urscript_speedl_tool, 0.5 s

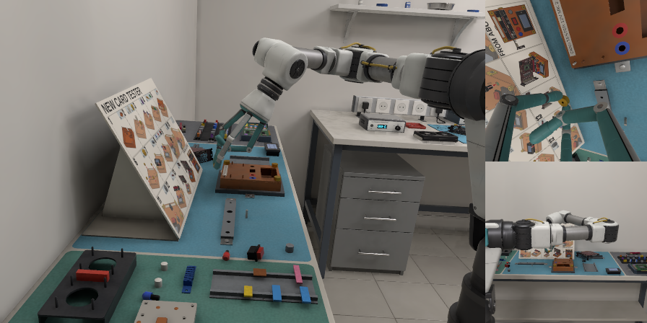R -38 311 933, -50 85 -13, 61 25 -76, 34, tips 0 -13 199, -36 -20 140, -13 8 201. Base. Camera 398, 2 31 95, 100 -6 0

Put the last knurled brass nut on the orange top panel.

speedl(in_tool([0.065, -0.015, 0.028, -0.04, -0.06, -0.13]), a=5)
rq_move(227)
set_thumb([0.000, 0.000, 0.000])
set_index([0.000, 0.000, 0.000])
set_middle([0.000, 0.000, 0.000])
set_base([0.000, 0.000, 0.000])
